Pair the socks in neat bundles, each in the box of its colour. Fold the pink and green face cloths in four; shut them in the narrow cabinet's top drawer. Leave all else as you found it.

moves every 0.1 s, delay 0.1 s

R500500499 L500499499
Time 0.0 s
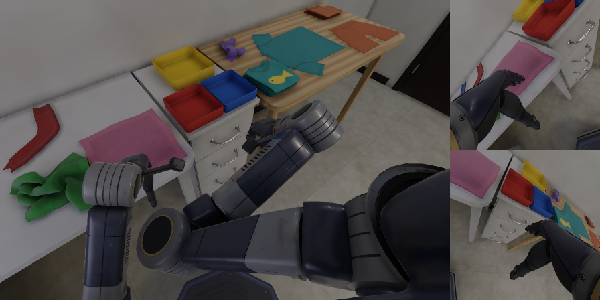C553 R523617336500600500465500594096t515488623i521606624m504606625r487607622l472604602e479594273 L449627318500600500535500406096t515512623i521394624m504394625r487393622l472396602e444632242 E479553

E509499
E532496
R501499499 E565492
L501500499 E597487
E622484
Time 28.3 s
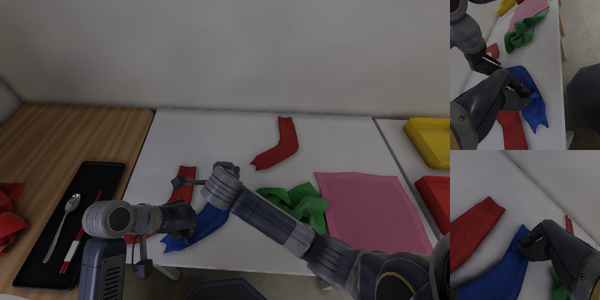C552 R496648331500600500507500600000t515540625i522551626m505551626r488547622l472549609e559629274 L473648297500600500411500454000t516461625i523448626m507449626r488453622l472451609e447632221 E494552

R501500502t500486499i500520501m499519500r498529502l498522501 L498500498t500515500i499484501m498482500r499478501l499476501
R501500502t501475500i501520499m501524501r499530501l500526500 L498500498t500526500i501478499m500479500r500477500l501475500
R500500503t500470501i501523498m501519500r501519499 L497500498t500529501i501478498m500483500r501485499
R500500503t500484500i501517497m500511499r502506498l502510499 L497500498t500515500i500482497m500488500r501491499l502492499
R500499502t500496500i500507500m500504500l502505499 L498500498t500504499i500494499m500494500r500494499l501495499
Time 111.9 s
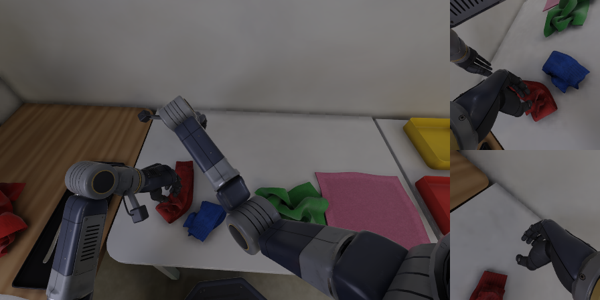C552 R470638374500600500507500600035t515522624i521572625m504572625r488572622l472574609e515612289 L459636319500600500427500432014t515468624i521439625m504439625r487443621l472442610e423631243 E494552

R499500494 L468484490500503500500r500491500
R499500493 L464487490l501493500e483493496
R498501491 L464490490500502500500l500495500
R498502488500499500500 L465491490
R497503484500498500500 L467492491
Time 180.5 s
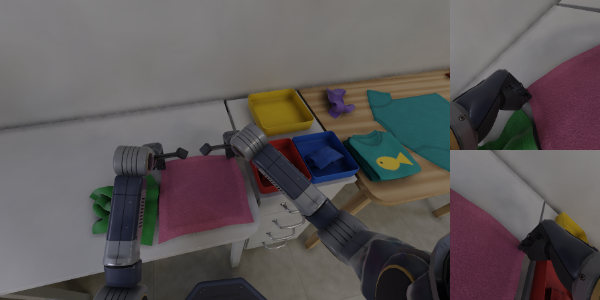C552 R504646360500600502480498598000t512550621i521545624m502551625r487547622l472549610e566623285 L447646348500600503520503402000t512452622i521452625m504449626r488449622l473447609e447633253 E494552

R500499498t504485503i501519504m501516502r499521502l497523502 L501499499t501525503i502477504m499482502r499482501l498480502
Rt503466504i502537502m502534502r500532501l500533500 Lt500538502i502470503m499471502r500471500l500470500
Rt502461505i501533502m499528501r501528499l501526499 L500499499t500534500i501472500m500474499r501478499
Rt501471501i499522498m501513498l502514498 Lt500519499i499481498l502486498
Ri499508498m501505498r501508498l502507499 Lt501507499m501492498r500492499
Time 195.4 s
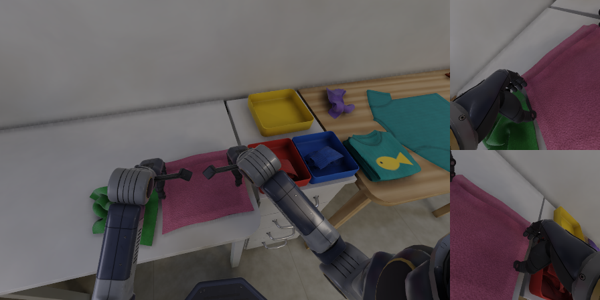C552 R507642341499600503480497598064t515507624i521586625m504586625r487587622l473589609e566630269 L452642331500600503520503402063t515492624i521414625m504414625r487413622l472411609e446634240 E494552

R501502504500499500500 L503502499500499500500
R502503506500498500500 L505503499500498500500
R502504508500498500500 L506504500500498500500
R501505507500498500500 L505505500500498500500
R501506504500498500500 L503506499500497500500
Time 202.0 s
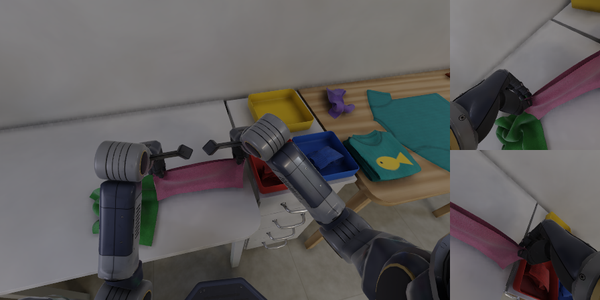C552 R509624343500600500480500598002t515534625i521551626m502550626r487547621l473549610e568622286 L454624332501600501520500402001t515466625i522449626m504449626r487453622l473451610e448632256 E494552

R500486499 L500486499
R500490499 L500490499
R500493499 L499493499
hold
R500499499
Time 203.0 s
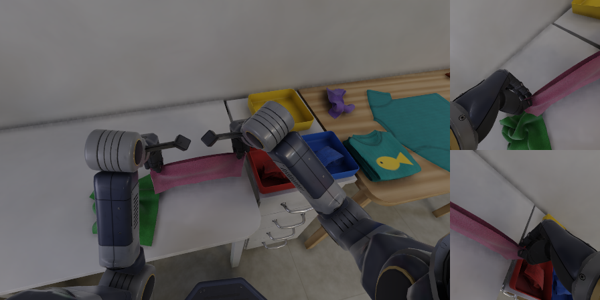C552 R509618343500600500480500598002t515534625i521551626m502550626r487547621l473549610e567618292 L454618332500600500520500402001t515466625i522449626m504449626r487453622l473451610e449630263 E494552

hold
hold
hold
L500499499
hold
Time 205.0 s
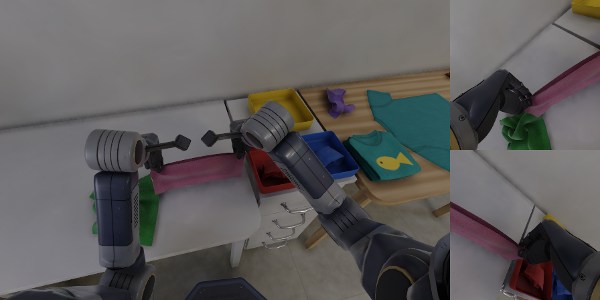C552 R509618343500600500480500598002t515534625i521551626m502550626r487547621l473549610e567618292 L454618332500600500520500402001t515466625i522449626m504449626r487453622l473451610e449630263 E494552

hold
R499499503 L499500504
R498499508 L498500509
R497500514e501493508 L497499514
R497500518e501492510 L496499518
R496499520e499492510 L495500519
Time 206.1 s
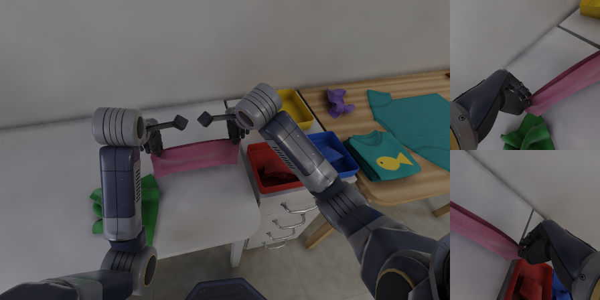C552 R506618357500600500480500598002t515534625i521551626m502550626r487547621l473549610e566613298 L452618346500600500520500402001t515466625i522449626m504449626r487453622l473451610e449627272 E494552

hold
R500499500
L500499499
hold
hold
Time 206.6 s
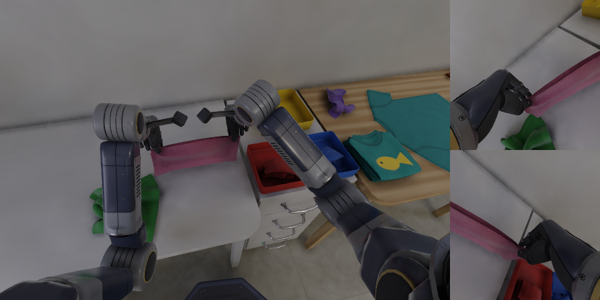C552 R506618359500600500480500598002t515534625i521551626m502550626r487547621l473549610e565612299 L451618348500600500520500402001t515466625i522449626m504449626r487453622l473451610e449626273 E494552

hold
Re494504497
R500499499e488508495
R500500498e488509494 L500501498
R501504497501501500500e494509492 L500503496501500501500
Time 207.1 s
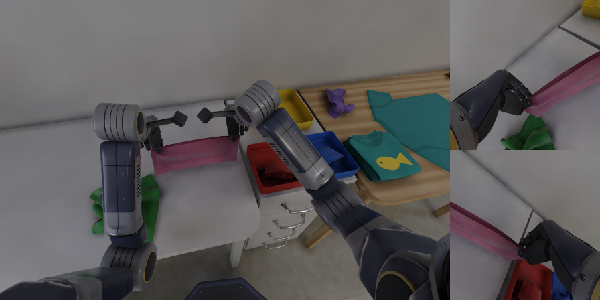C552 R506618359500600500480500598002t515534625i521551626m502550626r487547621l473549610e563614298 L451618348500600500520500402001t515466625i522449626m504449626r487453622l473451610e449626273 E494552

R501508494502500501500e499510488 L501507494502500501500
R502511490504500501500e500516480 L502511490504500501500
R503514487505500501500e500519473 L502514487505500501500
R503515485506500501500 L503515485506500501500
R504514484506500501500 L503515484506500501500
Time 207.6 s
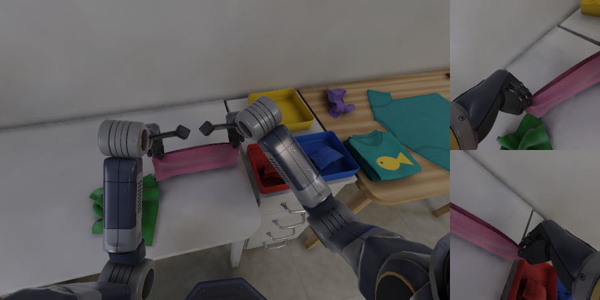C552 R506623355499600505480495598002t515534625i521551626m501550626r487547621l473549610e561622289 L452623344499600505520506402001t515465625i522449626m503449626r487453622l473451610e448630264 E494552

R504514483506500501500 L503515483506500501500
R503513483506500501500 L503513483506500502500
R503513482506500501500 L503513482506500502500
R504513482507500501500 L503513482506500501500
R504513482507500501500 L504513482506500501500
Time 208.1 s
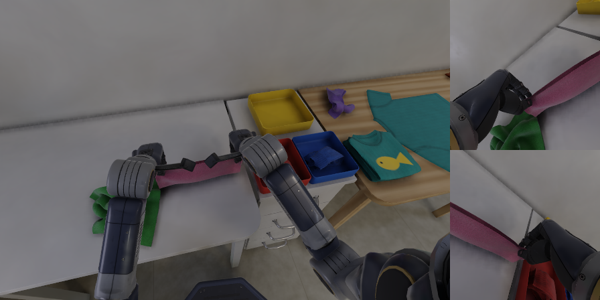C552 R508631347496599517480483597002t515534625i521551626m501550626r487547621l473549610e560631268 L453631336496598517520518404001t515465625i522449626m503448626r487452622l473451610e446634243 E494552

R504512483506500501500 L504513482507500501500
R503512483506500502500 L503513482507500501500
R503513482506500502500 L503512483506500502500
R504512482506500501500 L503512482506500502500
R504512482507500501500 L504512482506500501500
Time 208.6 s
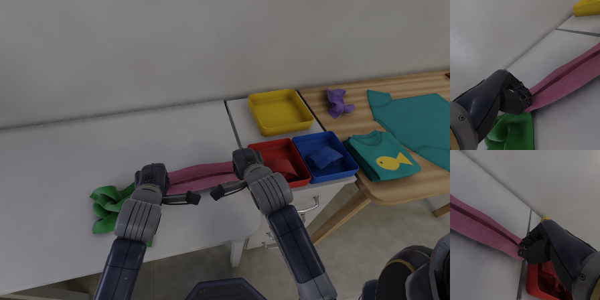C552 R510638338494596529481471594001t515535625i521551626m501550627r487547621l473549610e549633237 L455638327494596529519530406001t515465624i522449626m503448626r487452622l473451610e441632221 E494552

R504512481507500501500m504487493 L504512481506500501500
R504511481506500501500 L504511481506500501500
R504509483505500501500 L503509483505500501500
R504507486504501501500 L503507486504500501500
R503505489504500501500 L502505489504500501500
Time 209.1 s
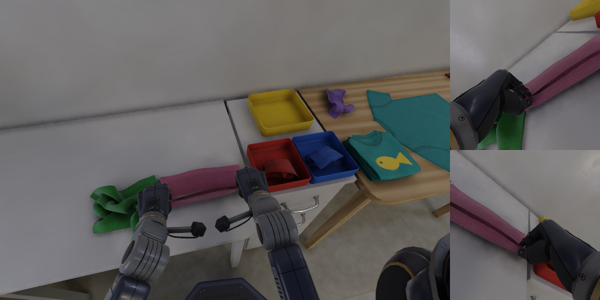C552 R512644329492592539481460590001t515535625i521552626m501551627r487547621l473549610e540624212 L457644318492592539518540410001t515465624i522449626m503448626r487452622l473451610e436624203 E494552

R502503492 L502504492e495493490
R501502496501500500500
L500501499
hold
hold
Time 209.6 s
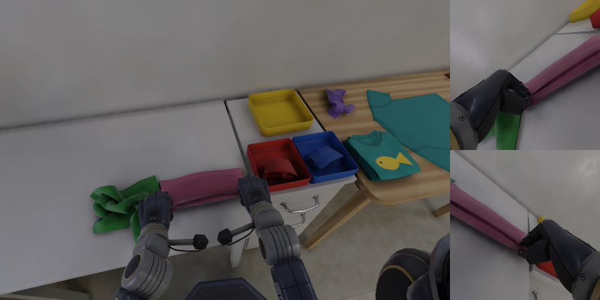C552 R513646326491590543482456588001t515535625i521552626m501551627r487547621l473549610e540620206 L458646315492590543518544412001t515465624i522449626m503448626r487452622l473451610e435621198 E494552

hold
hold
hold
R500500501
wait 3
R501500497 L500500497
R502500494 L501500494
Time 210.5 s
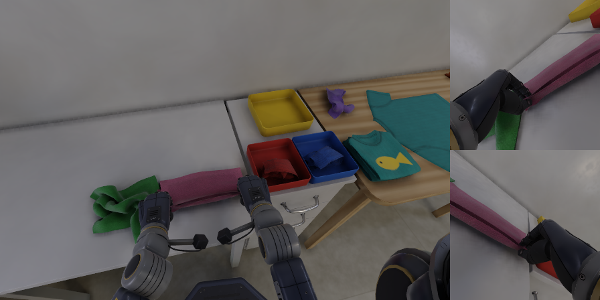C552 R513646326491590543482456588001t515535625i521552626m501551627r487547621l473549610e540620206 L458646315492590543518543412001t515465624i522449626m503448626r487452622l473451610e435621199 E494552

R502500491 L502501491
R503500489 L502501489
R503500489 L502500489
R502500491 L502500491
R502500494 L502500494
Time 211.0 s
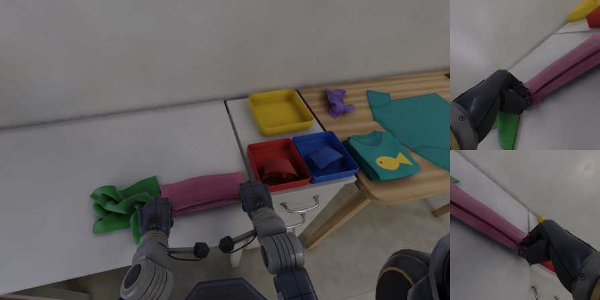C552 R513646322491590543482456588001t515535625i521552626m501551627r487547621l473549610e540616201 L459646310491590543518543412001t515465624i522449626m503448626r487452622l473451610e434618194 E494552

R501500496 L501500496
R501500498 L500500497
hold
hold
hold
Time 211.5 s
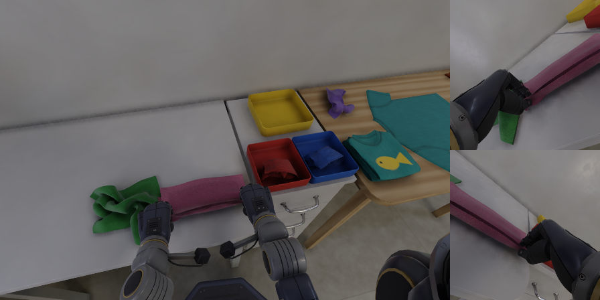C552 R514646320491590543482456588001t515535625i521552626m501551627r487547621l473549610e541615199 L459646308492590543518543412001t515465624i522449626m503448626r487452622l473451610e433617193 E494552

R500499499t504534485i498480491m504490494r500503501l499502500 Lt503469485i497519491m501510494r500498500l499497500
R501499498t502515494i500497498m502502498r500508501l498511501 L500499499t501487494i499502498m501496498r500493500l496488501
R501498498t500492499i500514501m502519499r498527502l499524501 L500498498t500509500i499482501m501486500r499477500l497477501
Rt499483500i499521499m500522499r499527501l500521500 L501498498t500517500i499483499m501482500r499475500l501475499
R500498499499500500500t499480500i499520498m501520499r501518499l501513499 L501498498t499521501i499480498m501485499r501482500l503485499
R500498498t499487500m500509499l502507499 Lt500513500m500489499r501491499l502492499
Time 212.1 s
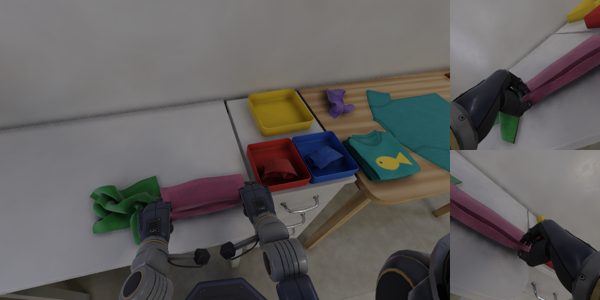C552 R514646319492590543482456588021t515529624i521564627m504567626r486569623l471570611e540614199 L459646308491590543518543412020t515471624i521435626m504435626r486433622l470430610e433616192 E494552

Rt500496500i500504500l501505499 L501498499499500500500t500504500i500494500r501497499
R500499499499500500500r500501500 L501498499t500499500
R501498499t500501500 L501498499
R501497499499500500500i500499500 L500498499499500500500i500501500
L500498499
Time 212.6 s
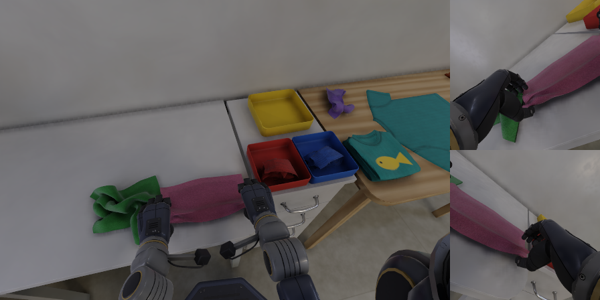C552 R514645319492591541482458589043t515518624i521576626m504576625r487576622l473577609e540614199 L460645307491590542518543411043t515482624i521424625m504424625r488424621l472422609e433616192 E494552

R500499499 L500498499
R500498499499500500500 L501498499499500499500
hold
R501499500 L500499500
hold
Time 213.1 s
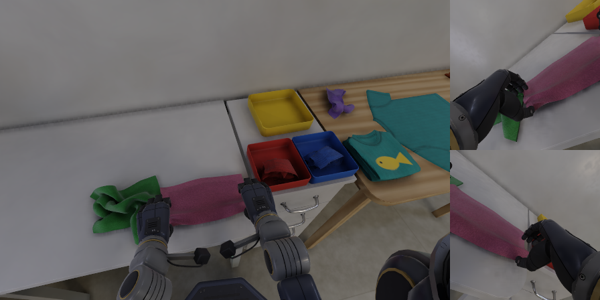C552 R514644318492591540482459589043t515518624i521575626m504576625r487576622l473578609e540614199 L460644307492591540519541411042t515482624i521425625m504424625r488424621l472422609e433616193 E494552

hold
hold
R500492498498500499500e494500501 L500492498498500500500
R501484497495500499500 L500484497495500499500
R502478497493500498500 L499478497493501499500
R505476498491499498500 L498476497491502499500
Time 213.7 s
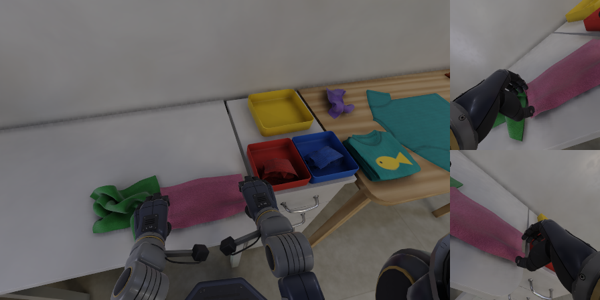C552 R515639317493593535481464591043t515518624i521575626m504576625r487576622l473578609e539615200 L459639306493593536519536409042t515482624i521425625m504424625r488424621l472422609e433618194 E494552

R510477499490496498500 L494477499491504499500
R515480501491494498500 L488480502492506499500
R522483502491493497500 L480483504493506499500
R527485502491493497500 L473485505493507499500
R528488502492494498500 L471488505494507499500
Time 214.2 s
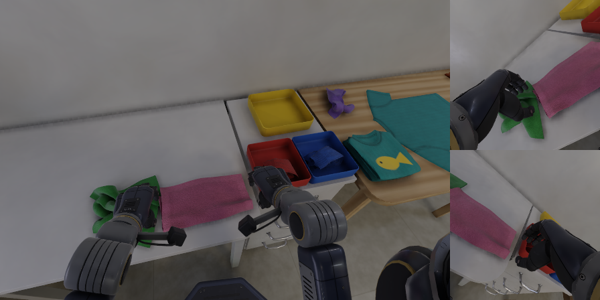C552 R523628317495598519472481594043t515518624i521575626m504576625r487576622l473578609e541627219 L452628306497598521511521403042t515482624i521425625m504424625r488424621l472422609e438625205 E494552

R527493503493494498500 L473491506495506499500
R522496503495496498500 L478495505497504500500
R516498502496497499500 L484497503498503500500
R509499500 L492499501
L498499500
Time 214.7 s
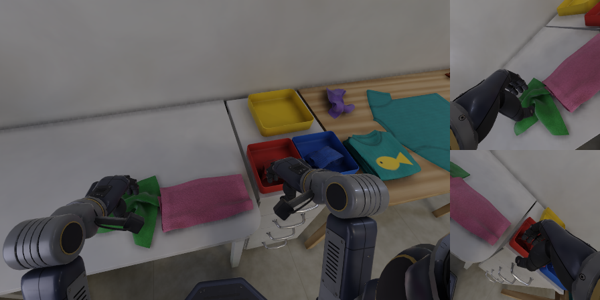C552 R535625318497600508463491593043t515518624i521575626m504576625r487576622l473578609e547634239 L440625308500599515503515401042t515482624i521425625m504424625r488424621l472422609e446632221 E494552

hold
hold
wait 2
B500503501
R500499499 B499511502
B499523504
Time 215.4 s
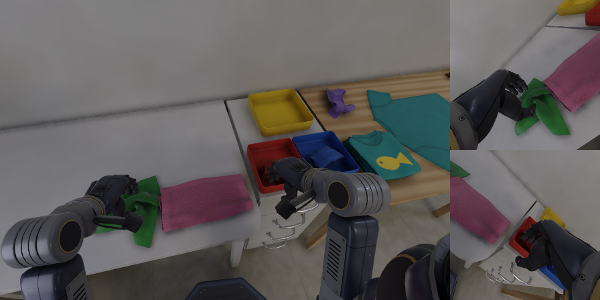C552 R535625318497600508463491593043t515518624i521575626m504576625r487576622l473578609e547634240 L440625308500599514503514401042t515482624i521425625m504424625r488424621l472422609e446632222 E494552

B498535507
B497545510
B496553511
B496558512
B496561513
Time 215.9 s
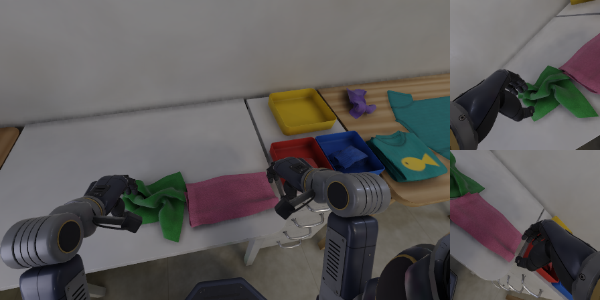C552 R534625318497600508463491593043t515518624i521575626m504576625r487576622l473578609e547634240 L439625308500599514503514401042t515482624i521425625m504424625r488424621l472422609e446632221 E494552

B495563514
B495562513
B496558512
B497553511
B497545510
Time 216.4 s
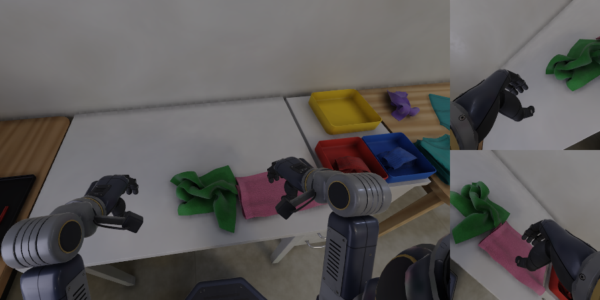C552 R535625318497600508463491593043t515518624i521575626m504576625r487576622l473578609e549634241 L440625308500599515503514401042t515482624i521425625m504424625r488424621l472422609e447632222 E494552

B498535508
B498524505
B499513503
hold
hold
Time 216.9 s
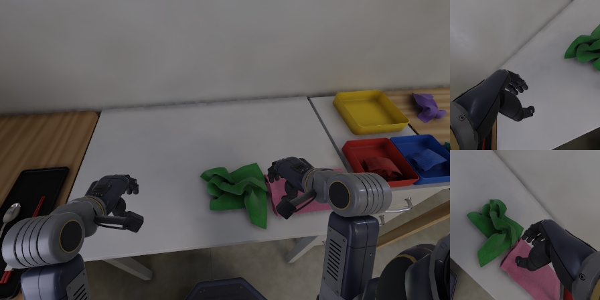C552 R536625318497600508463491593043t515518624i521575626m504576625r487576622l473578609e549634241 L441625308500599514503514401042t515482624i521425625m504424625r488424621l472422609e448632222 E494552

hold
hold
hold
hold
hold
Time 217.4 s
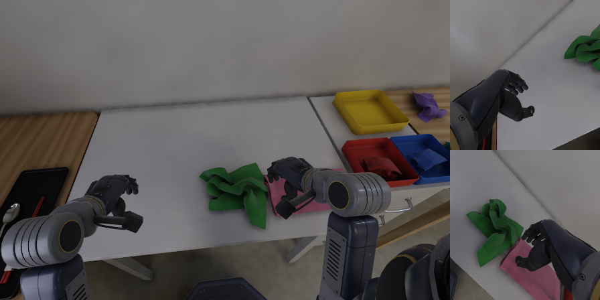C552 R535625318497600508463491593043t515518624i521575626m504576625r487576622l473578609e548634241 L440625308500599514503514401042t515482624i521425625m504424625r488424621l472422609e447632222 E494552

hold
R499500502500497500500t500496500i500504500m500504500r500504500l500505500 L504500502500501500500t500501500i500499500m500499500r500499500l501499500
R497501504500493500500t500495500i500505500r500505500 L508501506
R496502508500489500500t500496500m500504500l500504500 L512502510499502500500
R495503510500486499500 L515503512498503500500
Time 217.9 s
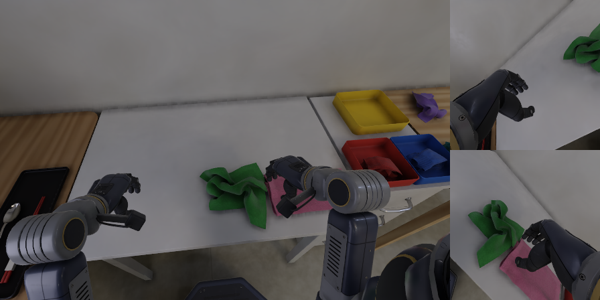C552 R534625319496600508459491591048t515515624i521578626m504579625r487579622l472581609e549634243 L442625310500599514502514401043t515482624i521424625m504424625r488424621l473421609e446633223 E494552

R494504511500485499500 L517503513499503500500
R493504511500484500500 L517503513499503500500
R493503510500484500500 L516503513499503500500
R494503510500485499500 L516503513499503500500
R494503511500485499500 L517503513499504500500
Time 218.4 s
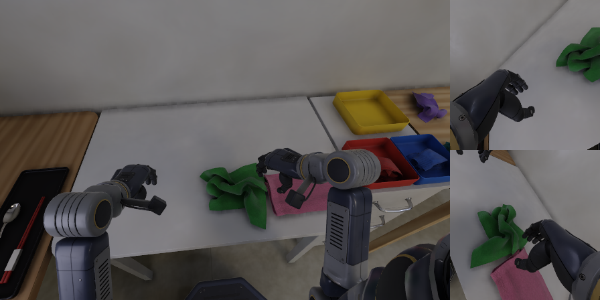C552 R531627325496600506434492575052t515514624i521580626m504581625r487581622l472583609e556634253 L450627317500599511496511401044t515482624i521424625m504423625r488423621l473421609e445634232 E494552

R493503511499485500500 L516503513499504501500
R493503511499485500500 L516504513499503500500
R494503511500485500500 L517504513499503500500
R494503511500485499500 L516503513499503500500
R493503511500485499500 L516503513499503500500
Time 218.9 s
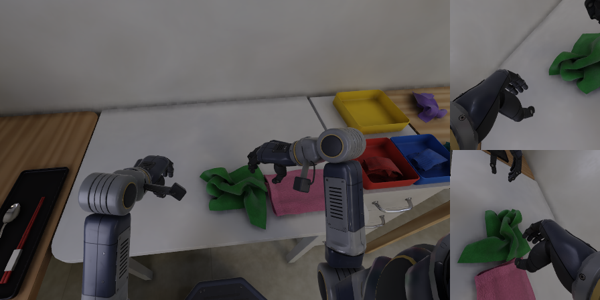C552 R527629331495600504415494553052t515514624i521580626m504581625r487581622l472583609e562632264 L460629325500600509490509401044t515482624i521424625m504423625r488423621l473421609e446634240 E494552

R493503511500485500500 L516503513499503500500
R493503510500485500500 L516503513499503500500
R493503510500485500500 L516503513499503500500
R493503511500485500500 L516503513499503500500
R493503511500485499500 L516503513499503500500
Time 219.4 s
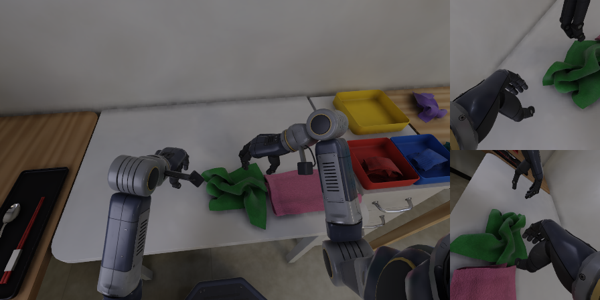C552 R523631338496600502404495526052t515514624i521580626m504581625r487581622l472583609e567628275 L469631332501600506484506402044t515482624i521424625m504423625r488423621l473421609e448634249 E494552

R494503511500485499500 L516503513499503500500
R493503510500484500500 L516502513499503500500
R493503510500485500500 L516502512499503500500
R494503509500487499500 L514503511500503500500
R495502508500489499500 L512502509500503500500
